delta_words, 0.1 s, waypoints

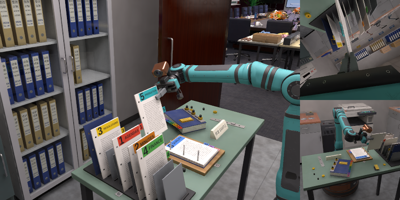R 31 431 1086, -53 26 -81, 74 -33 -59, 4. Base. Camera 695, 0 38 93, 100 0 0

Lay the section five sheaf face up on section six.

R right 45 down 35 away 8 tipnear 10 cw 2 tipright 18 close 4 B500500500
